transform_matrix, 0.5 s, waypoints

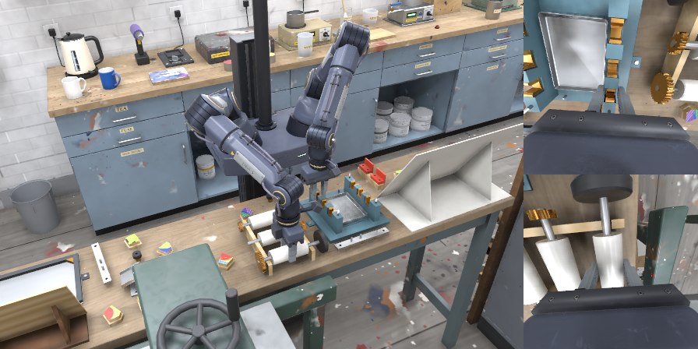R 586 -190 43, 0 0 -100, 100 0 0, 43. L 416 1 69, 0 0 -100, -1 -100 0, 24. Base. Camera 1437 -579 964, -77 29 -57, 38 92 -5
right matrix: 0.003 1.000 -0.005 0.586 1.000 -0.003 0.001 -0.190 0.001 -0.005 -1.000 0.043; gripper: 0.043
left matrix: 1.000 -0.006 -0.001 0.416 -0.006 -1.000 0.004 0.001 -0.001 -0.004 -1.000 0.069; gripper: 0.024
base: 0.000 0.000 0.000

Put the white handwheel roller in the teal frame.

right matrix: 0.002 1.000 -0.005 0.585 1.000 -0.002 0.001 -0.185 0.001 -0.005 -1.000 0.092; gripper: 0.033
left matrix: 1.000 -0.007 -0.001 0.415 -0.007 -1.000 0.004 0.012 -0.001 -0.004 -1.000 0.117
